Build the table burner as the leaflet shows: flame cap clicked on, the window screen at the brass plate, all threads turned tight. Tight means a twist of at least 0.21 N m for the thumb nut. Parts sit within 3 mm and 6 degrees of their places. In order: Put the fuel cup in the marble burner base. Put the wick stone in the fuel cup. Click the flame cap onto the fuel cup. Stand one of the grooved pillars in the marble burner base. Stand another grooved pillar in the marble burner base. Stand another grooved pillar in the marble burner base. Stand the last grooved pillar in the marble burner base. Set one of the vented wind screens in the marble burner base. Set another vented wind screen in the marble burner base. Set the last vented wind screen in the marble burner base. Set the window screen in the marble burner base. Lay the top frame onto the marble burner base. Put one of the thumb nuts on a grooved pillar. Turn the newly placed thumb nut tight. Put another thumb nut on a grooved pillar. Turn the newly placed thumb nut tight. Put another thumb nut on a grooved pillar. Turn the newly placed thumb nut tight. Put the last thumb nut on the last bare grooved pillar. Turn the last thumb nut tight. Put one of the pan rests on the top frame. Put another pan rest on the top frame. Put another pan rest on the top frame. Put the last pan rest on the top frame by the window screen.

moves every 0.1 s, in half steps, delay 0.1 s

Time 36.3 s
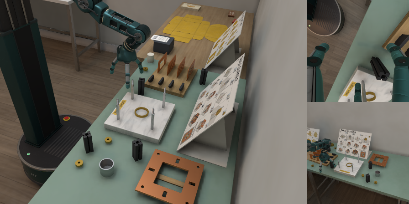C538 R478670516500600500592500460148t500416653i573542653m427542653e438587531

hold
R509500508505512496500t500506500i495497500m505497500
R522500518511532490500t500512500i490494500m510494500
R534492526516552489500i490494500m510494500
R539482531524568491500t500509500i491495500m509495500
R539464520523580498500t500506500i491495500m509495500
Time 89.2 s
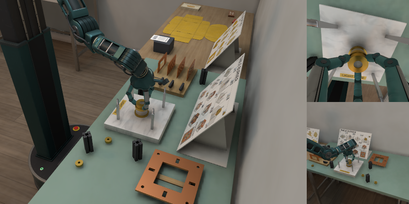C538 R498668462500600499436500423042t500471651i526515652m475515652e440604494

R504502498i468479480m532484483
Ri468479480m532484483
Ri468479480m532484482
Ri468479480m532484482
R500500500500500500500i468479480m532484482
Ri468479480m532484482
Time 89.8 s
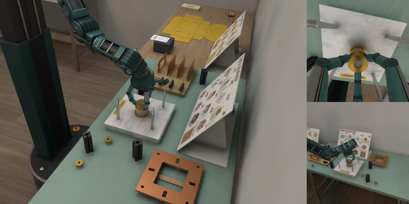C538 R498668462500600500436500423042t500471651i526515652m475515652e440604494

Ri468479480m532485483
Ri468479480m532485483
Ri468479480m532485483
R500500500i468479480m532485483
Ri468479480m532485483
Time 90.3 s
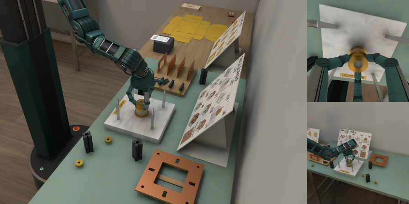C538 R498668462500600500436500423042t500471651i526515652m475515652e440605494

Ri468479480m532485483
Rt500523490i470481483m529486485
Rt500511496i486491494m514493495
Rt500499500i500500501m500500501
Rt500499500i501500500m499500500
Rt500499500i501501500m499501500
Rt500499499i501501499m499501499
Rt500497500i503502500m497502500
Rt500495501i504503500m495503500
Rt500495501
Rt500497501i502501500
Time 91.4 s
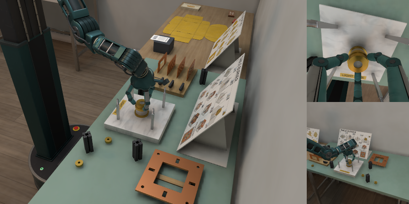C538 R498668462500600500436499423054t500464652i531518652m469518652e440605494

Rt500501500i499499500m501499500
R500484500t500505500i496498500m504498500
R501460503498502499500
R499436516498508499500t500501500i498499500m502499500
R498418537500514500500t500508498i489494497m511494497
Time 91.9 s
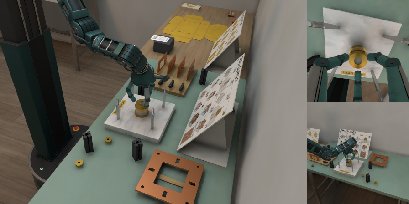C538 R498663463500600499435499424050t500467652i529517652m471517652e439605495

R498424564502520501500t500501500i499500500m501500500
R498444591502526501500t500508498i491495497m509495497
R498468609502530501500t500498501i503502501m497502501
R497486618502532501500
R497506618502530501500
